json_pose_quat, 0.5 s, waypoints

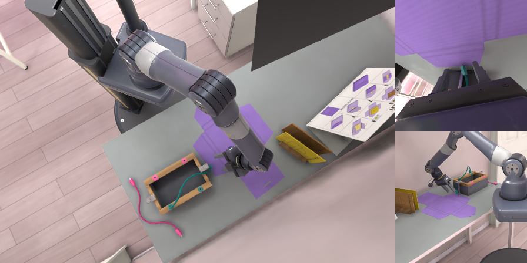R 459 -235 53, -49 -19 -85, 76 -57 -31, 55. Camera 396 -321 1142, -7 16 -99, 94 35 -1
{"arm": {"position": [0.459, -0.235, 0.053], "rotation": [0.036, -0.845, -0.460, 0.270], "gripper": 0.055}}

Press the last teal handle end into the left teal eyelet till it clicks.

{"arm": {"position": [0.461, -0.232, 0.042], "rotation": [0.061, -0.849, -0.457, 0.259]}}
